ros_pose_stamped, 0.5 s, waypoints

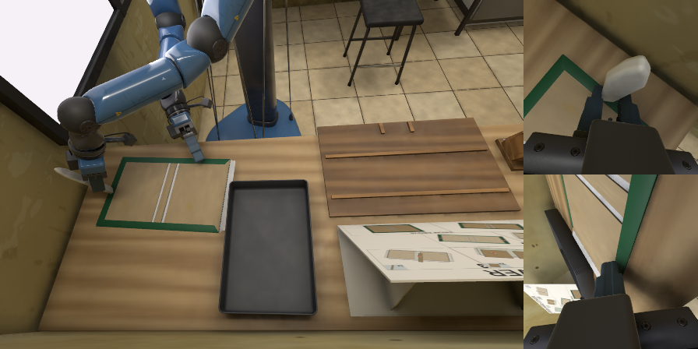R 503 49 16, 64 60 -48, -35 -33 -87, 0. L 665 -161 60, 31 -31 -90, -72 -69 -1, 23. Base. Camera 807 391 620, -43 -22 -88, -30 95 -9
right_pose: {position: {x: 0.5027, y: 0.0488, z: 0.0160}, orientation: {x: -0.790, y: 0.343, z: -0.204, w: 0.465}}
right_gripper: {position: 0.0000}
left_pose: {position: {x: 0.6655, y: -0.1607, z: 0.0597}, orientation: {x: 0.895, y: -0.385, z: 0.211, w: 0.084}}
left_gripper: {position: 0.0228}
base: {forward: 0.0000, left: 0.0000, turn_left: 0.000}

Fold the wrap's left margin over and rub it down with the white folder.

right_pose: {position: {x: 0.5026, y: 0.0488, z: 0.0102}, orientation: {x: -0.794, y: 0.344, z: -0.199, w: 0.460}}
left_pose: {position: {x: 0.6627, y: -0.1611, z: 0.0524}, orientation: {x: 0.896, y: -0.388, z: 0.197, w: 0.084}}
left_gripper: {position: 0.0000}
